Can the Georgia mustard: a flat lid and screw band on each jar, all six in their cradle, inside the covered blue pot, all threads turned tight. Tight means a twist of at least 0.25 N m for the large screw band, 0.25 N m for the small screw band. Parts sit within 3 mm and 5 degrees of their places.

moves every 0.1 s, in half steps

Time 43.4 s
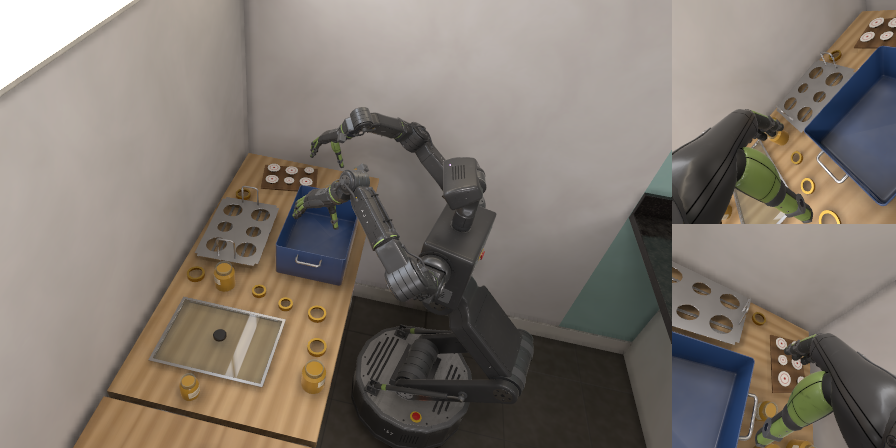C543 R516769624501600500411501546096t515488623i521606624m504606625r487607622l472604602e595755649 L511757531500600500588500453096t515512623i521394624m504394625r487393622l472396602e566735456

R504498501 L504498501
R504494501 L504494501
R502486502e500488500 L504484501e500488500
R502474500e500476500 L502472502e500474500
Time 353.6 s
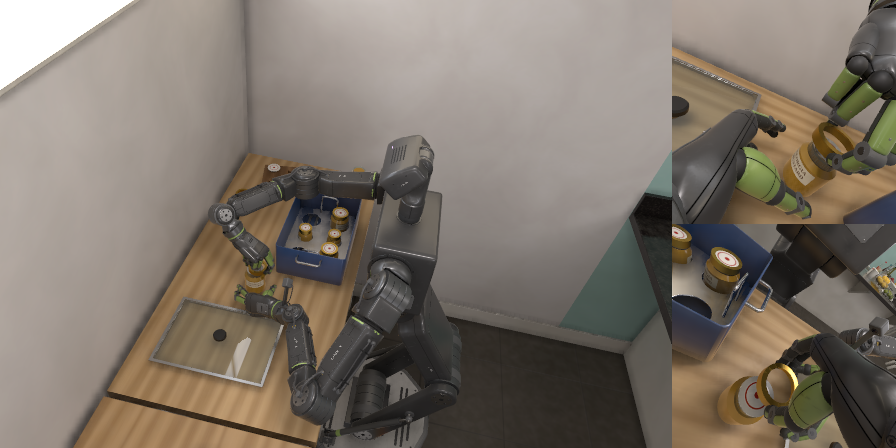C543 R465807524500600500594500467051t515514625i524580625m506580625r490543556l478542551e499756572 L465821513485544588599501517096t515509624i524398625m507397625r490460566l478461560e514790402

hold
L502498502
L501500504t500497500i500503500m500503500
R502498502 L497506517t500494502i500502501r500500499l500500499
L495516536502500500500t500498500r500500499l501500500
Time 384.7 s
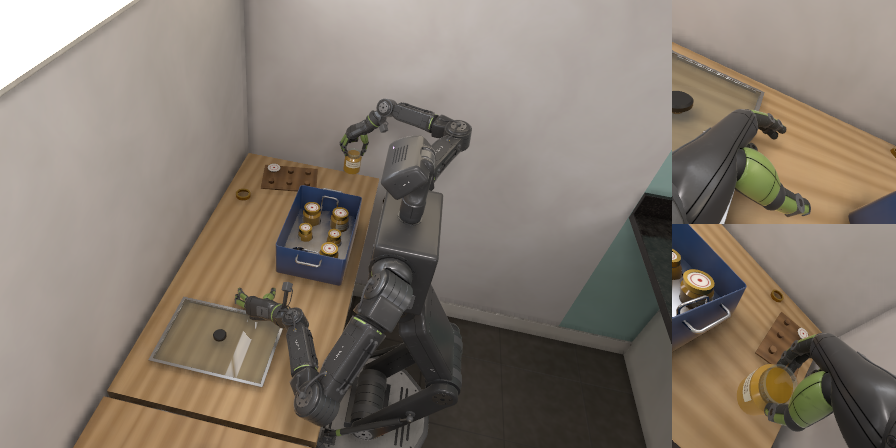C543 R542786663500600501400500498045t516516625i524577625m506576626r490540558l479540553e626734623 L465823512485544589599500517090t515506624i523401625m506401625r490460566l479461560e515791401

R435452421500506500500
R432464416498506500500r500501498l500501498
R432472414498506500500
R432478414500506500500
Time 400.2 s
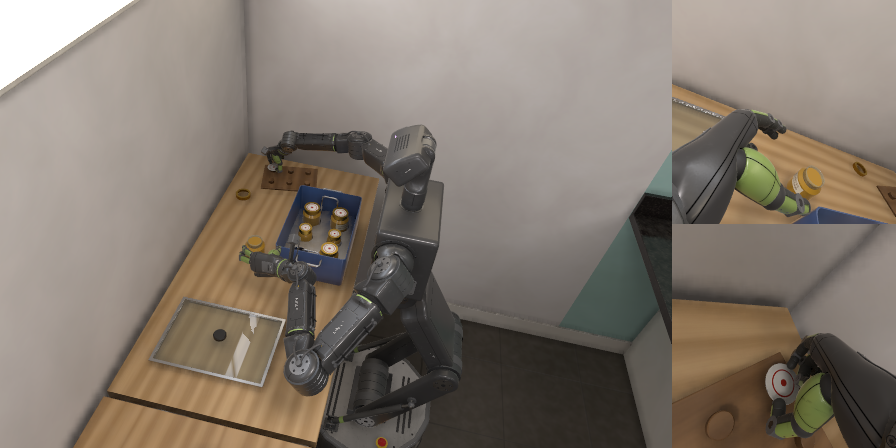C543 R463832690500600501446499584026t516519607i516575608m506543574r490540566l479539559e547765644 L468788526486544589599500516090t515506624i523401625m506401625r490460566l479461560e509775412

Rt500502500i500498500m501500500r500500499l500499500
Ri500498500m500500499
Ri500501500m500500501r500500501l500500501
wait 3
Rt499493502i499506502
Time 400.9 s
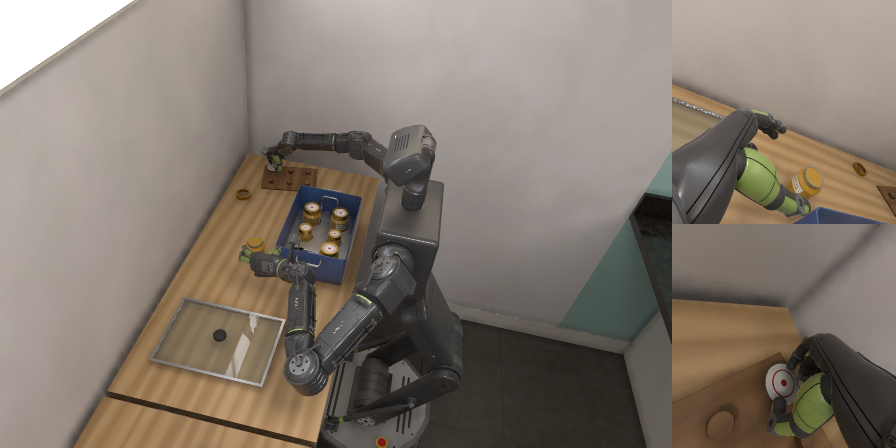C543 R463832690500600501446499584023t516520607i517574607m506543574r490540566l478539559e547765644 L468788526486544589599500516090t515506624i523401625m506401625r490460566l479461560e509775412

R502498498500502500500
Rt499494502i499505502
R502498498500500500500
hold
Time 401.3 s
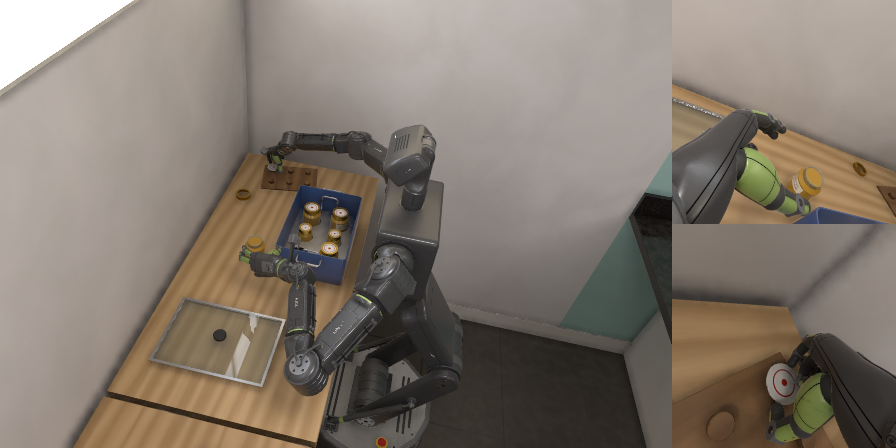C543 R463832690500600500446500584033t515514609i515580610m506543574r490540566l478539559e547765644 L468788526486544589599500516090t515506624i523401625m506401625r490460566l479461560e509775412

R502494498
R502484498
R502474498
R504466497
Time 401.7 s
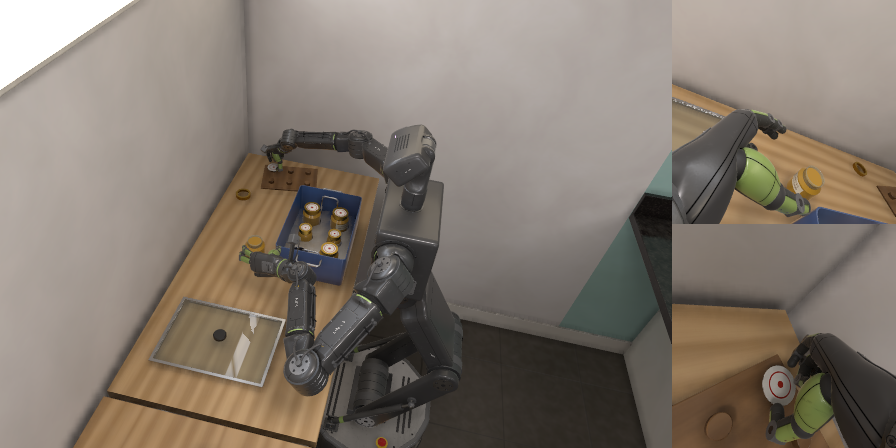C543 R463829690500600500446500584033t515514609i515580610m506543574r490540566l478539559e547764644 L468788526486544589599500516090t515506624i523401625m506401625r490460566l479461560e509775412

R504462497
R502464498
R501474496
R502486498
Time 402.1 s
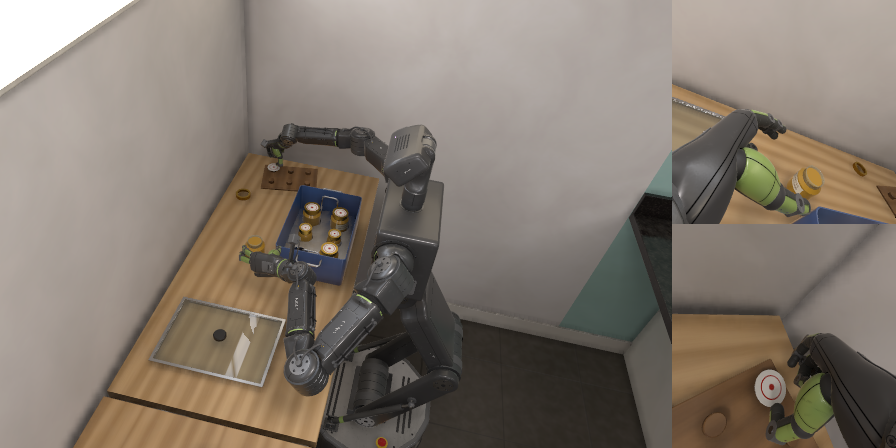C543 R463824689500600501446499584033t515513609i515580610m506543574r490540566l478539559e549761645 L468788526486544589599500516090t515506624i523401625m506401625r490460566l479461560e509775412

hold
hold
hold
R500510500
R500524502500498500500
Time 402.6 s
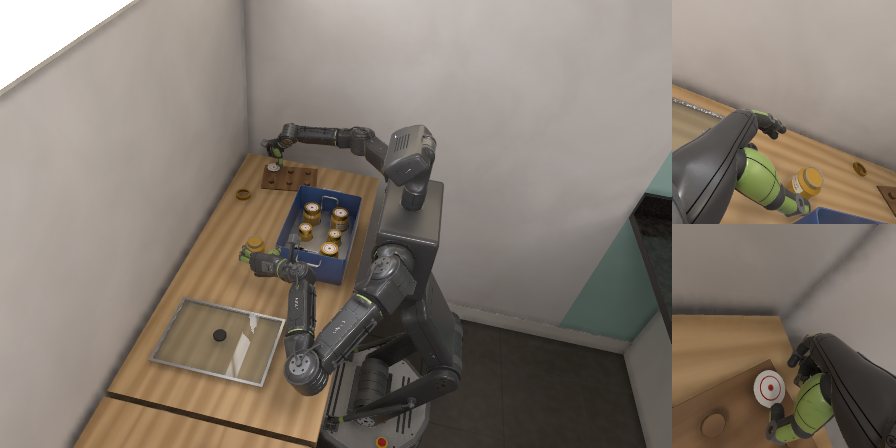C543 R463824690500600500446500584033t515513609i515580610m506543574r490540566l478539559e548762645 L468788526486544589599500516090t515506624i523401625m506401625r490460566l479461560e509775412

R500532500
R500532500
R502526498500500500500
R504518497
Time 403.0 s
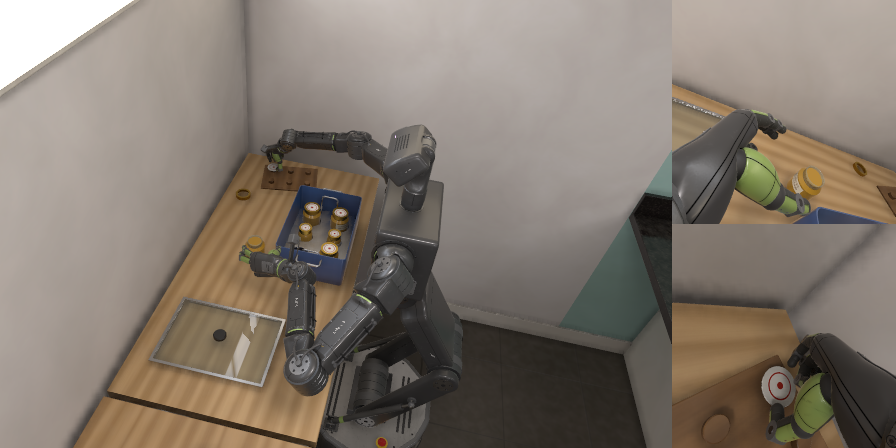C543 R463831690500600500445500584033t515513609i515580610m506543574r490540566l478539559e546765643 L468788526486544589599500516090t515506624i523401625m506401625r490460566l479461560e509775412

R502506498
hold
hold
hold
Rt501505498i501495498
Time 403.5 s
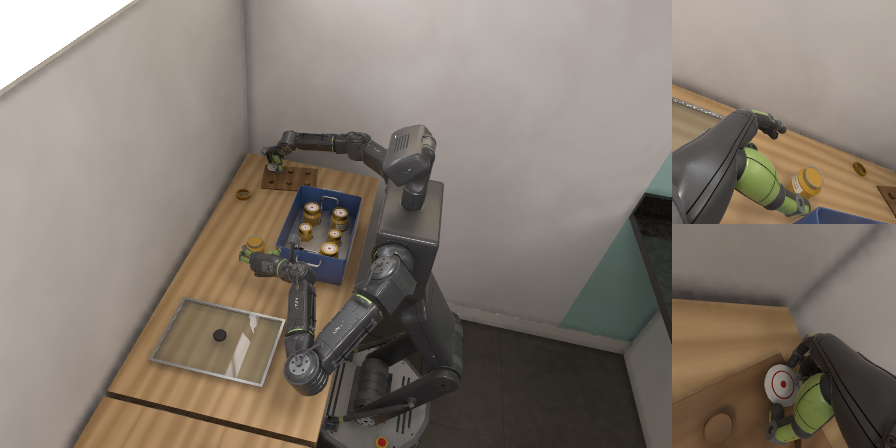C543 R462833690500600500446500584033t515514609i515579610m506543574r490540566l478539559e546766643 L468788526486544589599500516090t515506624i523401625m506401625r490460566l479461560e509775412

hold
Rt501505498
R501496496500502500500t499500500i500501500
Rt499503500i500498499m500500498r500500498l501500498
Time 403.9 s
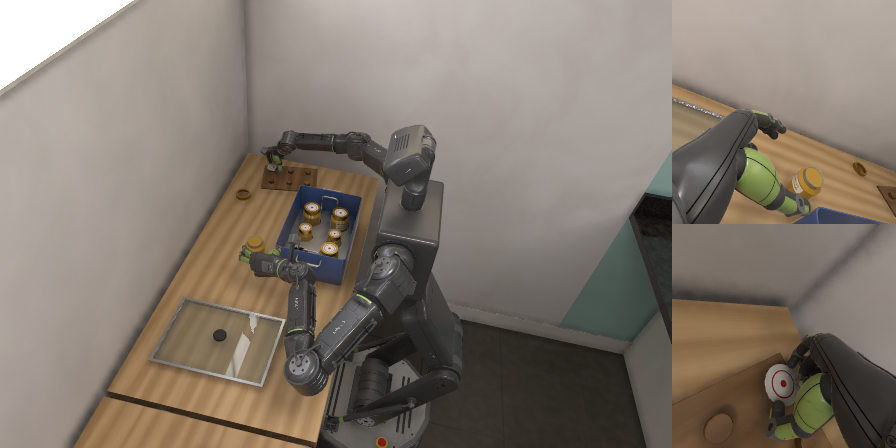C543 R462833690500600500446500584029t516516608i516578609m506543574r490540566l478539559e546766643 L468788526486544589599500516090t515506624i523401625m506401625r490460566l479461560e509775412

R502496498i500497499m500500497r500500497
Rt500503500m500500497l501500497
Rm500500497r500500497
Rm500500497r500500497l500500498
Rm500500497r500500497l500500498
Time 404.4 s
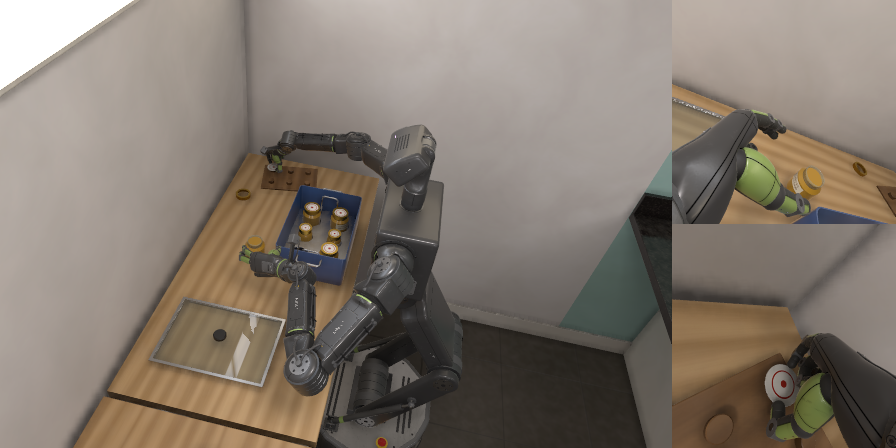C543 R462833690500600500446500584029t515516608i516577608m506544570r490540562l479539556e546765643 L468788526486544589599500516090t515506624i523401625m506401625r490460566l479461560e509775412

Rm500500497r500500497l500501498
hold
Rm500500497r500501498l500501498
hold
R502494498
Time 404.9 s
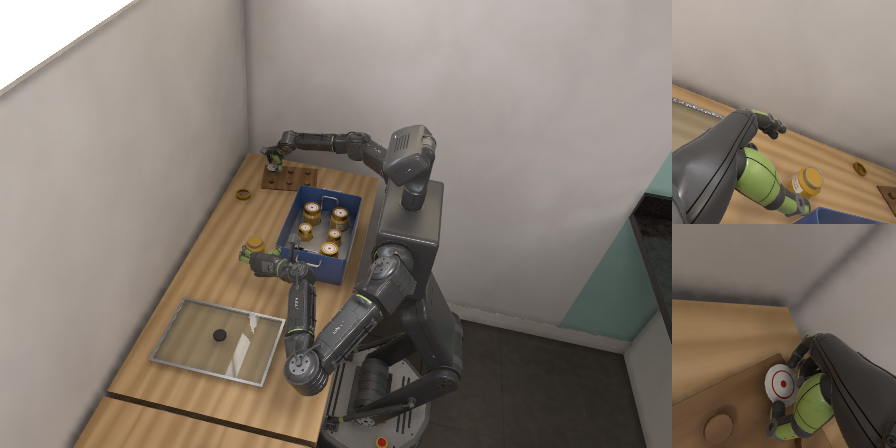C543 R462833690500600500446500584029t515516608i516577608m506544565r490541558l479540553e546766643 L468788526486544589599500516090t515506624i523401625m506401625r490460566l479461560e509775412

R502480498m500501499r500501499l500501499
R501462496
R503450485
R502450469
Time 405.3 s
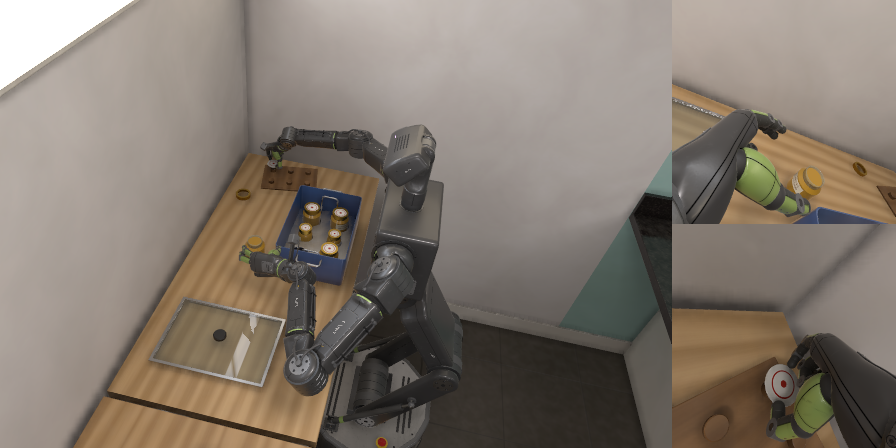C543 R462826689500600500446500584030t515516608i516577608m506545564r490541557l478541552e548763645 L468788526486544589599500516090t515506624i523401625m506401625r490460566l479461560e509775412

R501460443e521478512
R499476416
R500484398
R499484388
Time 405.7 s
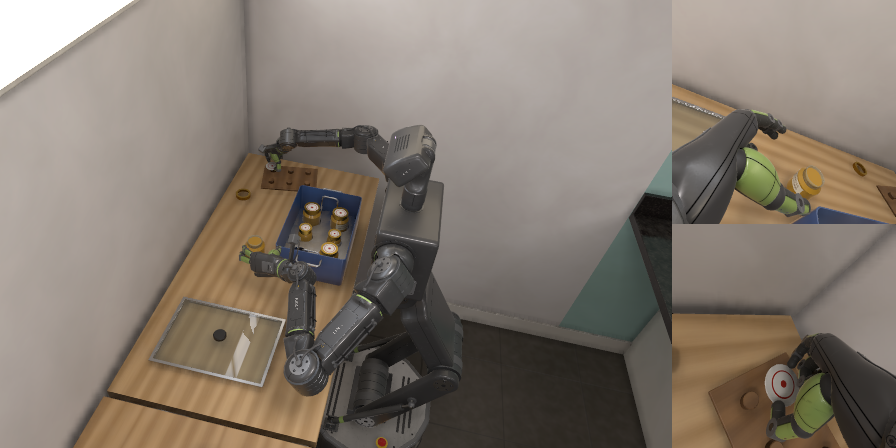C543 R462821673500600500446500584030t515516608i516577608m506545564r490541557l478541552e552760647 L468788526486544589599500516090t515506624i523401625m506401625r490460566l479461560e508775412

R497484384
R497486386
R499486386e478498490
R499484384
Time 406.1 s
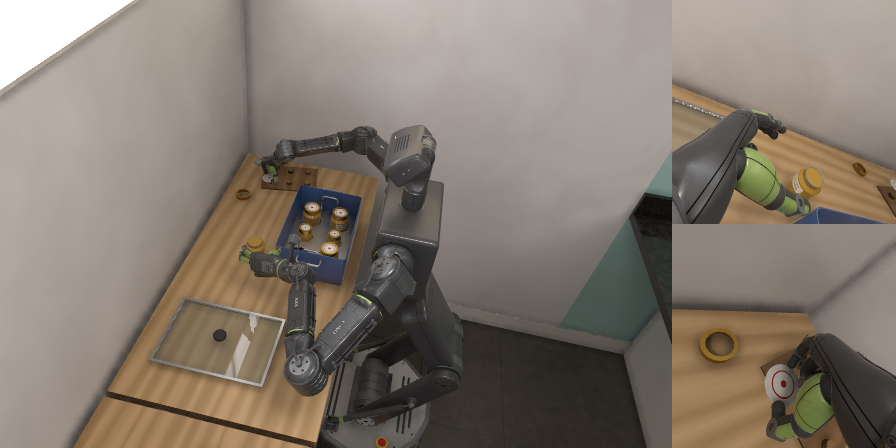C543 R462818649500600500446500584030t515516608i516577608m506545564r490541557l478541552e550760646 L468788526486544589599500516090t515506624i523401625m506401625r490460566l479461560e508775412

R497484386
R499486386
R499484386
R497484386e447502468
